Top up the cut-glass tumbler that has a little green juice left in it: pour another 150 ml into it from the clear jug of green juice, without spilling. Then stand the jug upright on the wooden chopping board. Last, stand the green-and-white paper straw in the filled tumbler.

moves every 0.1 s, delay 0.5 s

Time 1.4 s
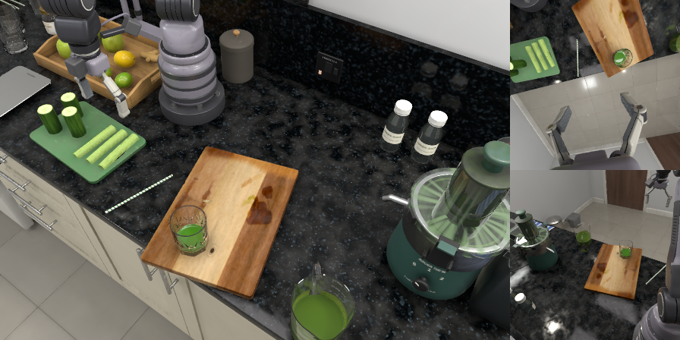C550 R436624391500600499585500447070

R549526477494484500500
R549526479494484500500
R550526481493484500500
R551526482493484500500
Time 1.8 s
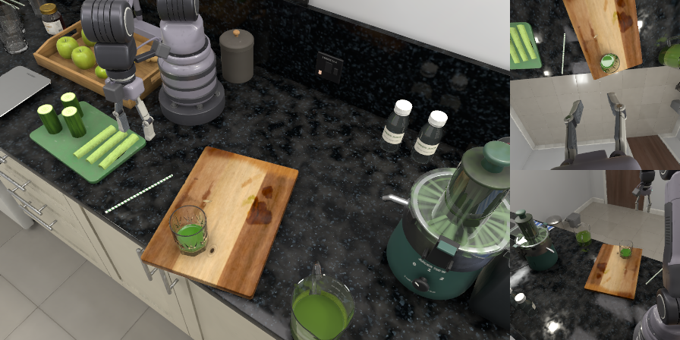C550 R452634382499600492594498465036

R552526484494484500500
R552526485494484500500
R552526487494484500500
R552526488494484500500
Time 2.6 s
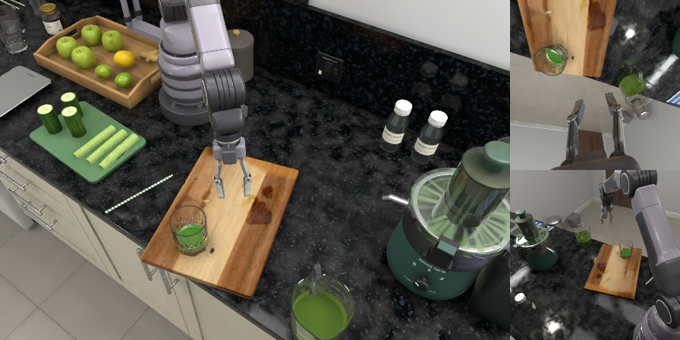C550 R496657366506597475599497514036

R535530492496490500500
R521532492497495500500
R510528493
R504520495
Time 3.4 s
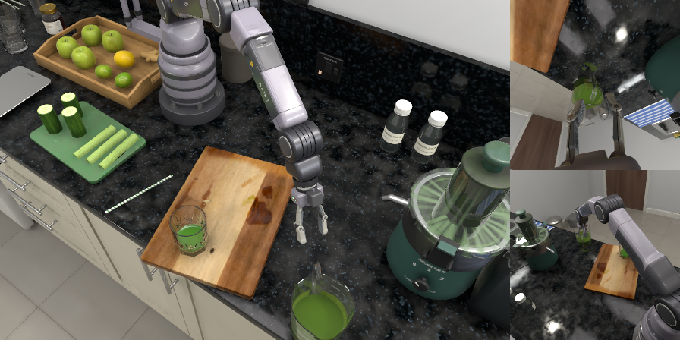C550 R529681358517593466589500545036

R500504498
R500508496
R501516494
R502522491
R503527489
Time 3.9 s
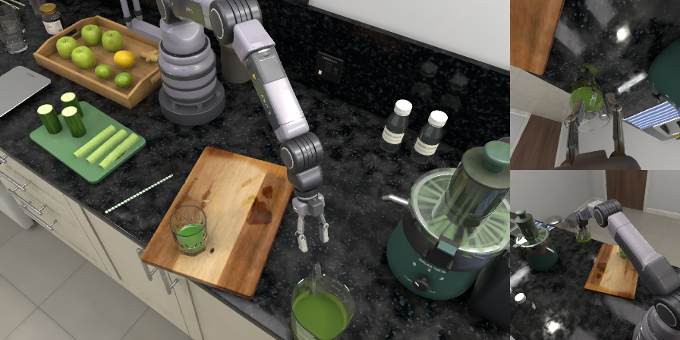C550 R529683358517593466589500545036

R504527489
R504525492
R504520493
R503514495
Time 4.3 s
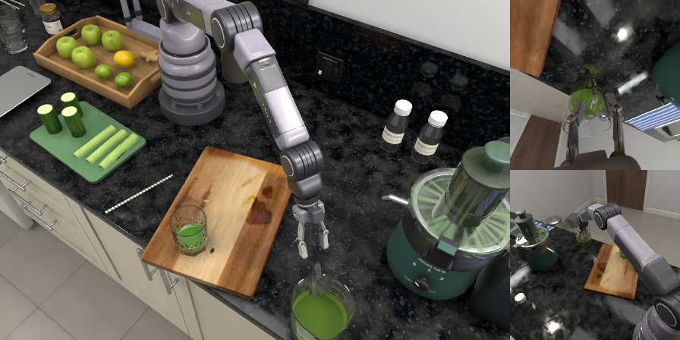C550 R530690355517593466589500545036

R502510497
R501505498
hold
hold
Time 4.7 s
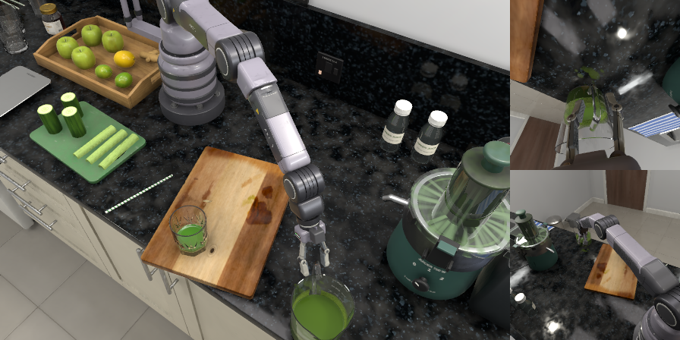C550 R531700351517593466589500545036

R500500500500500500473
hold
hold
hold
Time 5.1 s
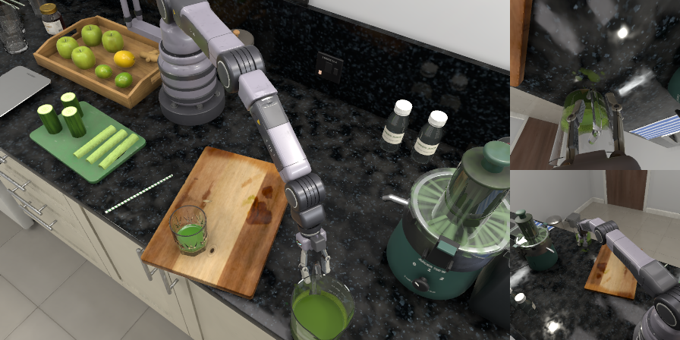C550 R532703350517593466589500545036

hold
hold
hold
hold
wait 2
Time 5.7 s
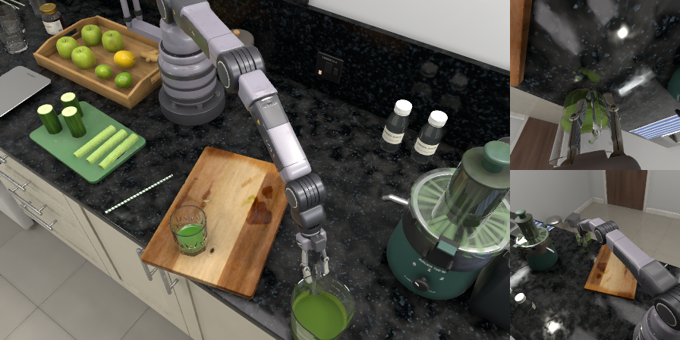C550 R532703350517593466589500545021

R499500503501499499497
R498499506501499499506
R495499512
R493500518500501500500
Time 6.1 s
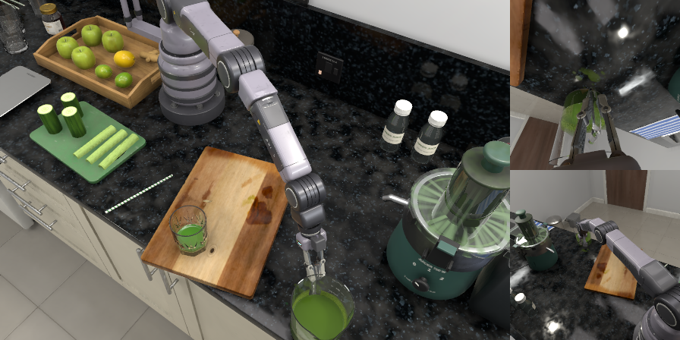C550 R532703350516593466589501545011

R490500523
R489500526
R488499527
R489499527
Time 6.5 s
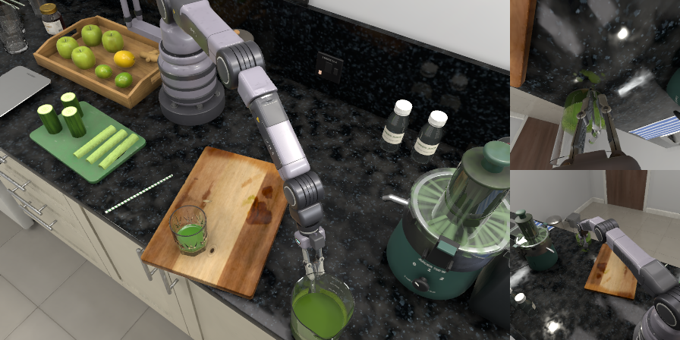C550 R531703353517593466589500546011

R490499525
R492499521
R494499514
R496499509
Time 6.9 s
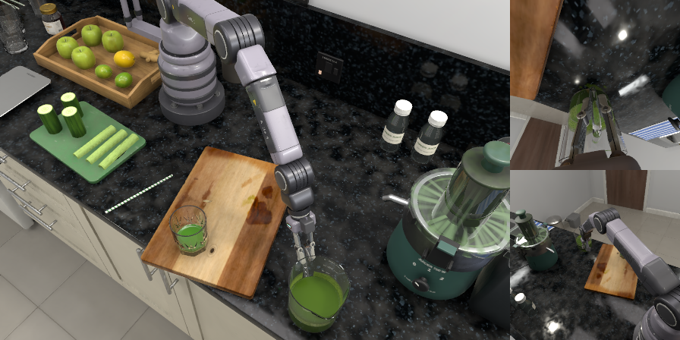C550 R526703365517593466589500545011

hold
hold
R500500500
hold
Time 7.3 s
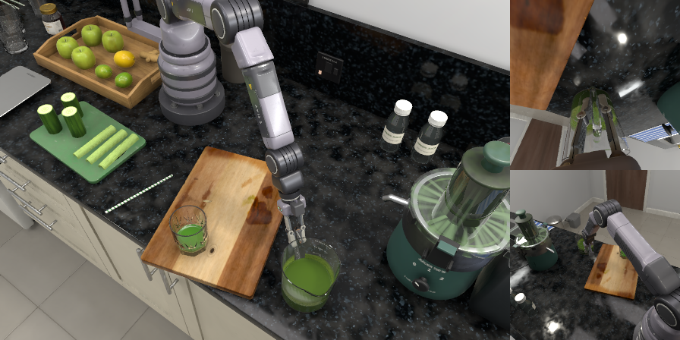C550 R523702372517593466589500545011

R500500500500500500517
hold
hold
hold
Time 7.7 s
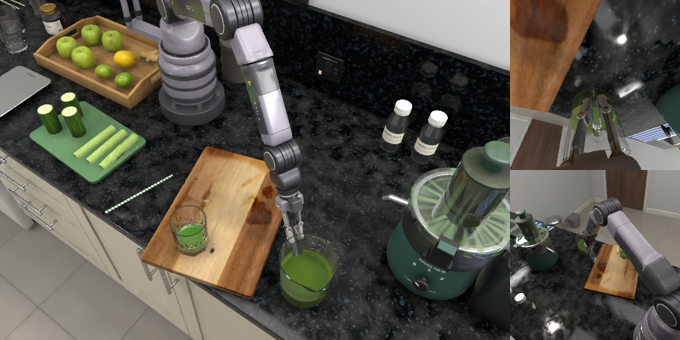C550 R522702373517593466589500545011

hold
hold
R500499501
R499494502
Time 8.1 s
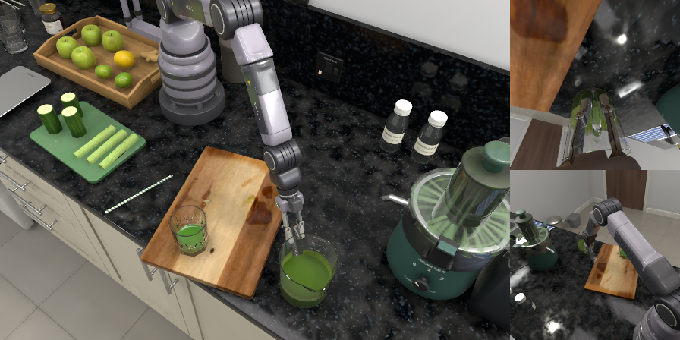C550 R522702373517593466589500545023

R498487504
R495476509
R494467512
R494465509502504499500
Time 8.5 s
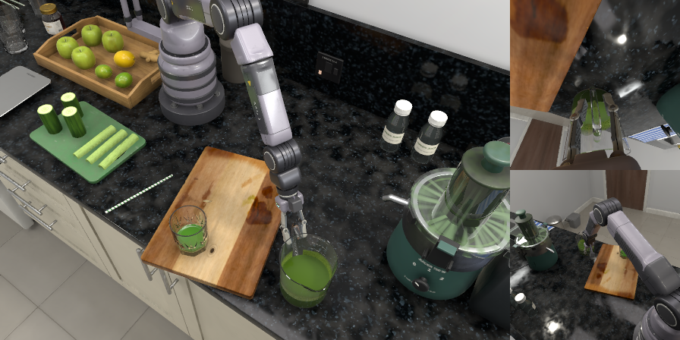C550 R522702373517593466589500545028

R495470503505510498508
R497480494507517497500
R499489487509522497500
R500494484510526497500
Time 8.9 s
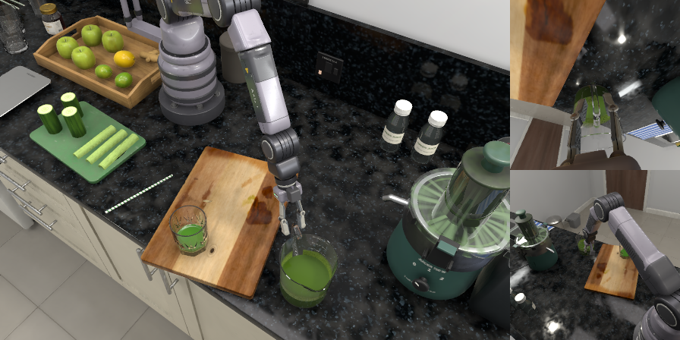C550 R520691377517593466589500545028

R500494484510528496500
R499494485510528497500
R498494485510528497500
R498494486510529498500
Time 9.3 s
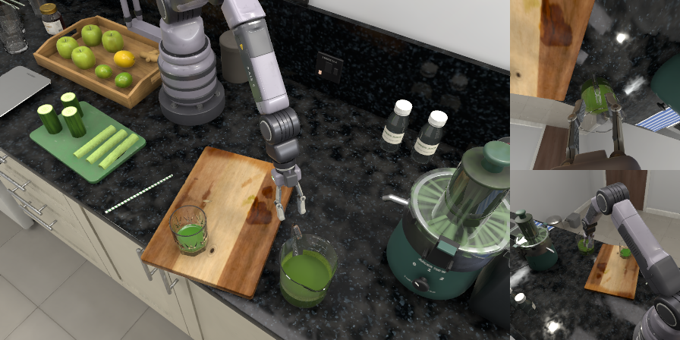C550 R519683375513595472597494524036

R498494487510528499500
R497494489509526499500
R497495491507524500500
R498496493506520500500
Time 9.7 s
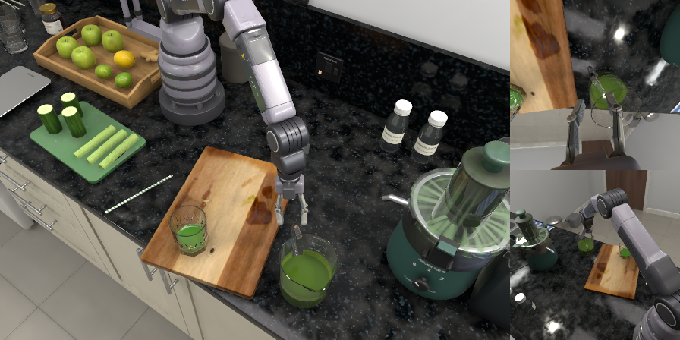C550 R519680367507598483596489475036

R498496494505515500500
R498497496503510500500
R499499498502506500500
R500500499501503500500
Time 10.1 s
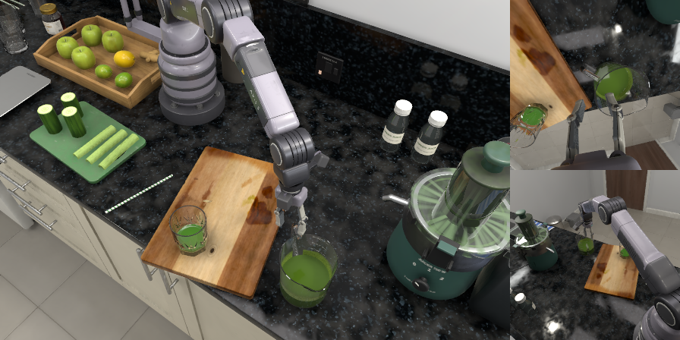C550 R518678363504600492582493443036

hold
hold
hold
R500503500
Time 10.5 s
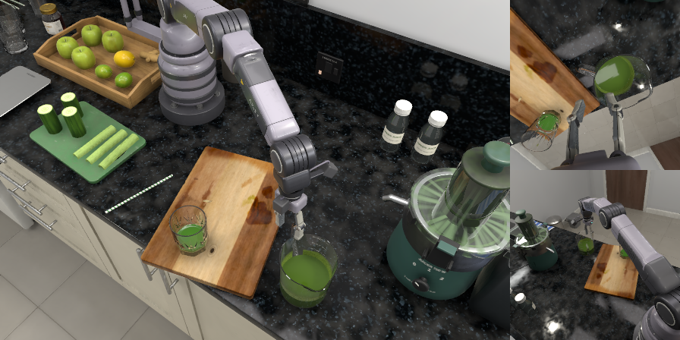C550 R517677362503600497571496430036

R499508500
R498517499500501500500
R498523499
R499527499500501500500
R500529500
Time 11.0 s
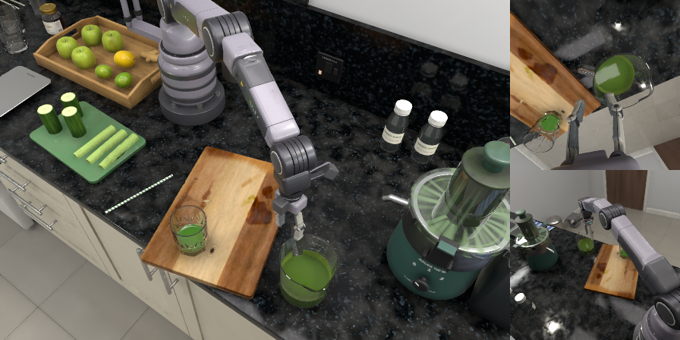C550 R517678361503600498571496429036

R500526499
R500520499
R500515500
R501510500
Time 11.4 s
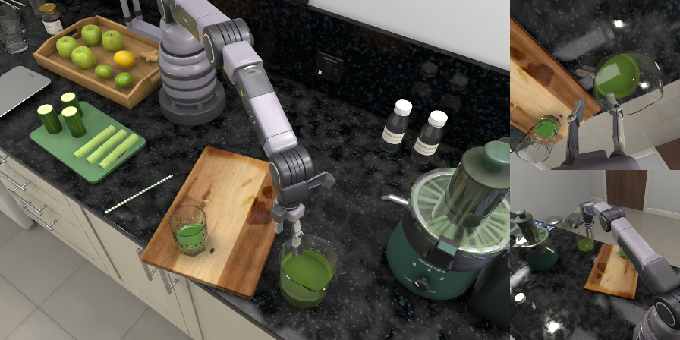C550 R516686361502600498570497428036

R501506500
hold
hold
R500499500500500500464
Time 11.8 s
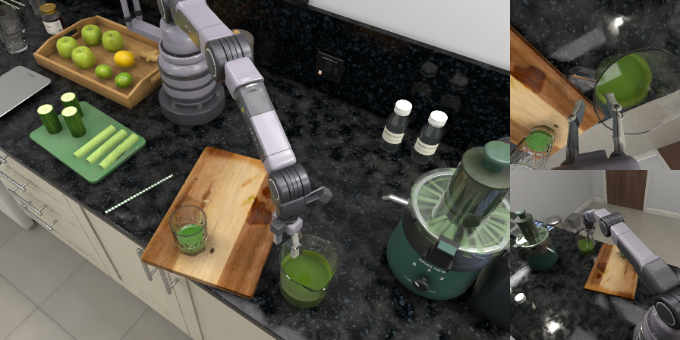C550 R516696361503600497570496428036

hold
hold
hold
hold
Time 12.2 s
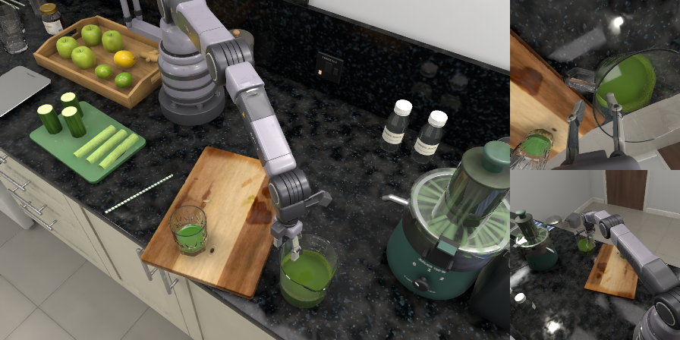C550 R517697361502600498570497428036

hold
hold
hold
hold
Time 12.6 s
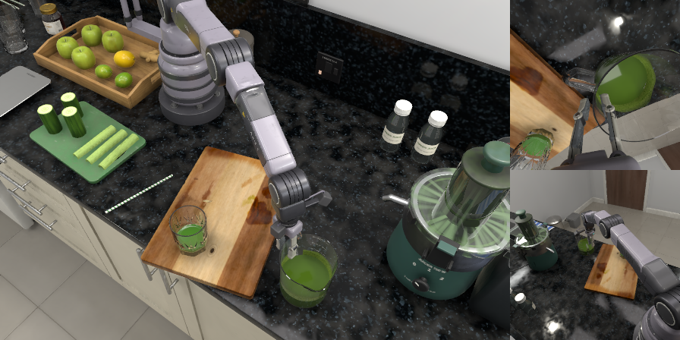C550 R517697361503600497570496428007

hold
R499496501
R498491502
R497482503
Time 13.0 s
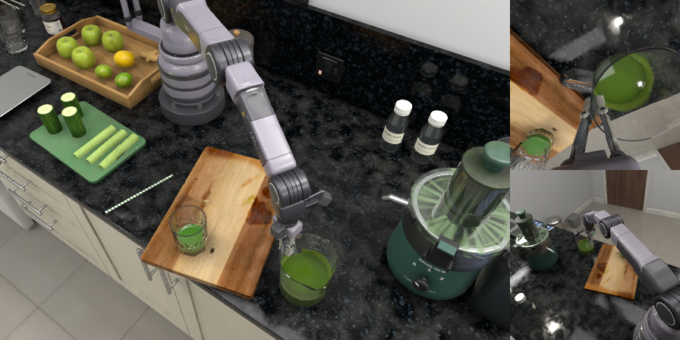C550 R517697361502600498570496428004

R495475506500502500500
R490472515501507499500
R485477526503512499500
R482483533504515499500
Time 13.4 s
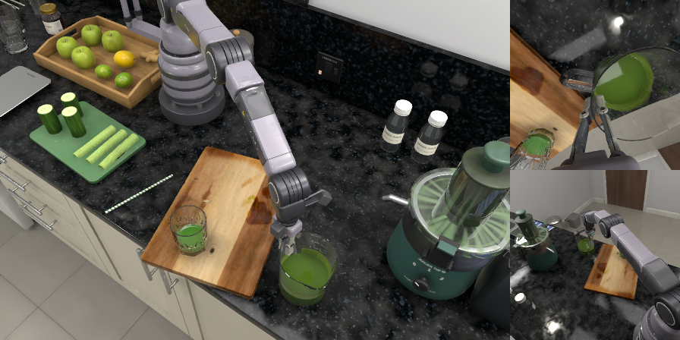C550 R516696361502600498570497428004

R480488536505517499500
R479490538506519499500
R479489538507518499500
R479487537508518498500
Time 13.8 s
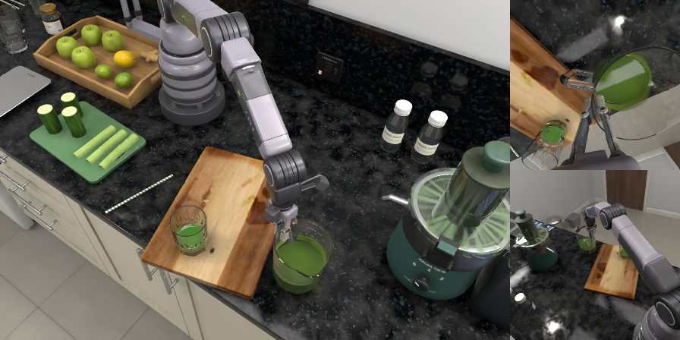C550 R511685370502600502560500420004

R479485536508517497500
R480483535509516496500
R480482534510516495500
R480481533510515495500
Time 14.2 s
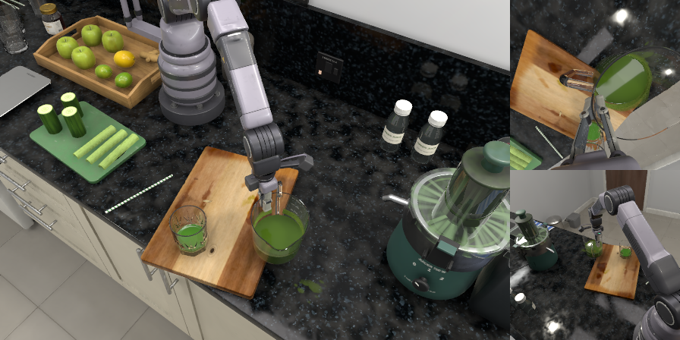C550 R503682384504599509540507409004

R480481531509514495500
R483483525509513495500
R487487517508511496500
R490491509507508496500
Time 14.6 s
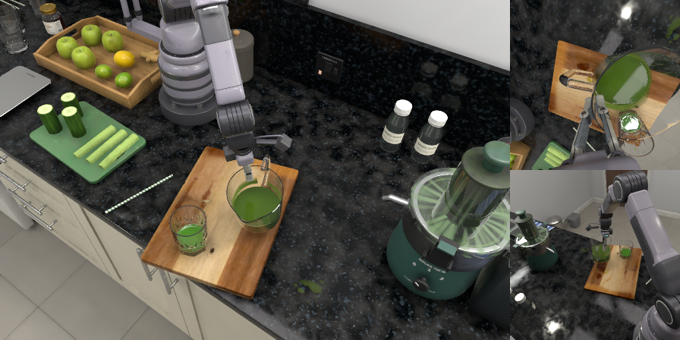C550 R494676400513597522517519403004

R493493503506506495500
R495494498505505495500
R496495494505505495500
R496496492505505495500
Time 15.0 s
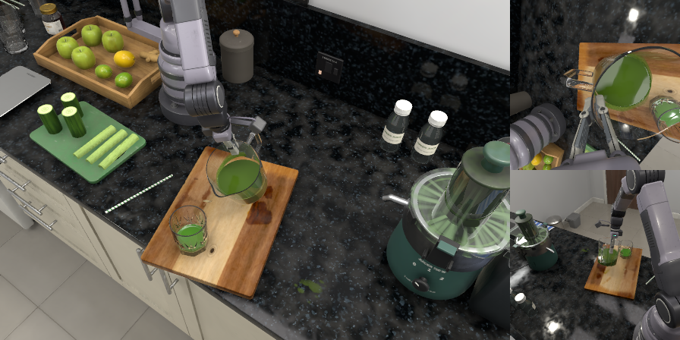C550 R487669411525591532499533406004

R496496491506505495500
R497496490505505495500
R497497491505504495500
R498498493504503496500
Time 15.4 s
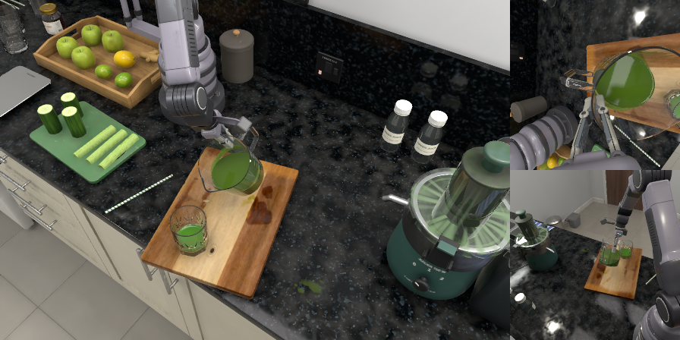C550 R485667411533587537495541409004

R499498495502502498500
hold
R500499499500501499500
hold
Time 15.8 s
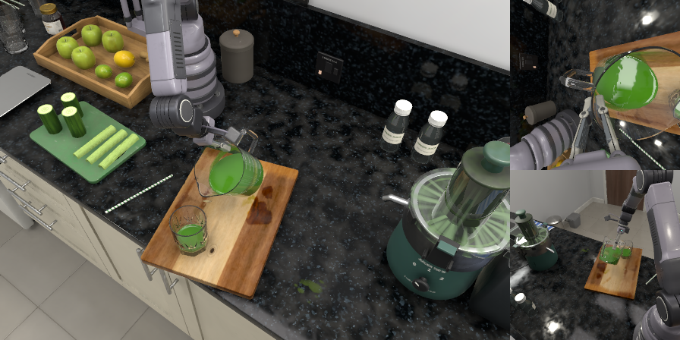C550 R484666407542581542492549413004

hold
hold
hold
hold
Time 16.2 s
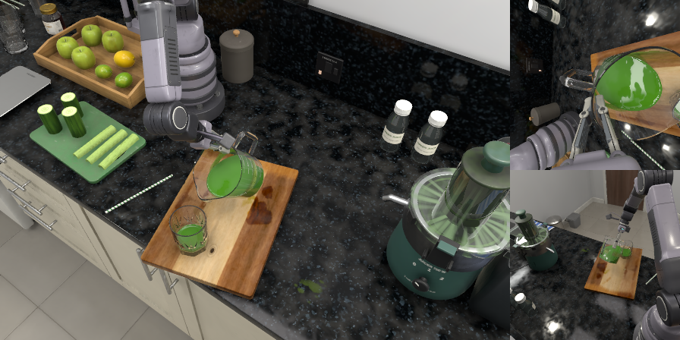C550 R483666406545579543491551415004

hold
hold
hold
hold
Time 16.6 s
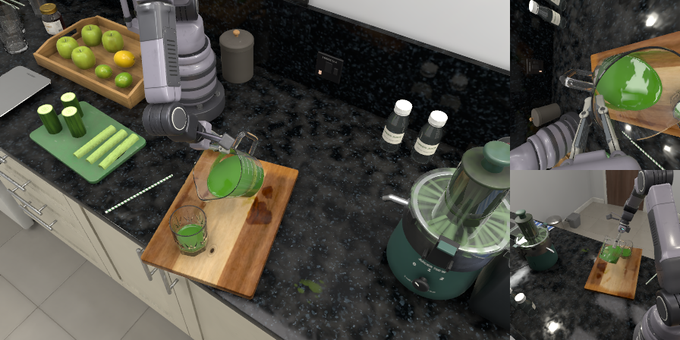C550 R483666406545579543490551415004

hold
hold
hold
hold
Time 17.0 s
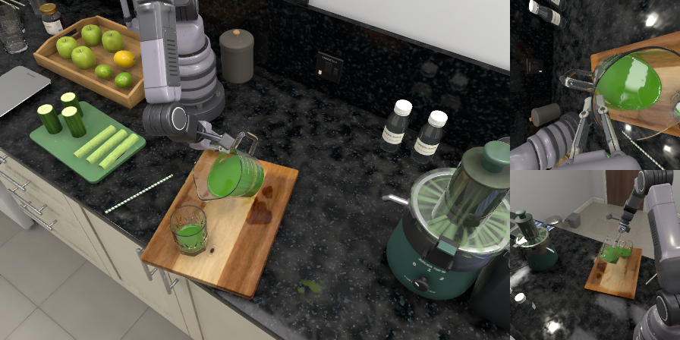C550 R483666406545579543490551415004

hold
hold
hold
hold
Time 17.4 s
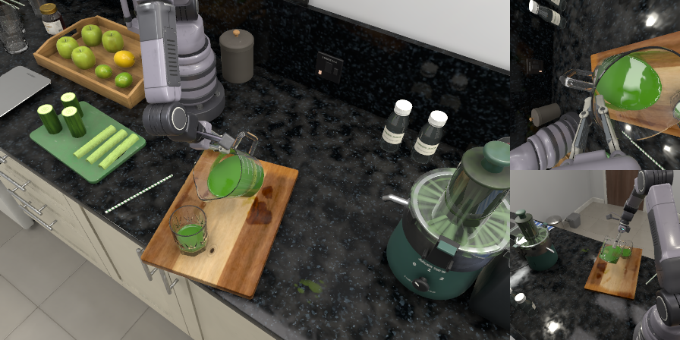C550 R483666406545579543490551415004

R499498499500500499500
R498499498501500498500
R495500496502500498500
R493502495503501497500
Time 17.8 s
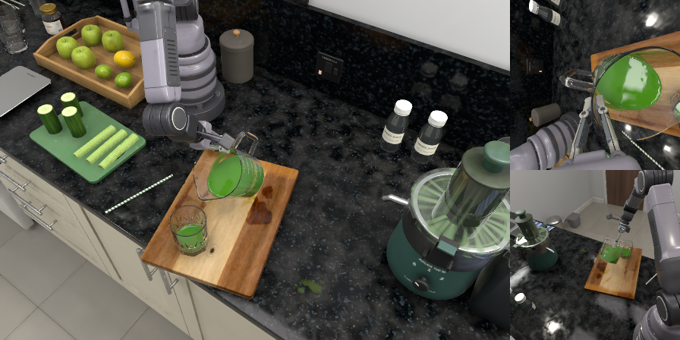C550 R483666406545579543490551415004

R492503494503501497500
R492504493503501497500
R492504493503501497500
R492503494502502497500
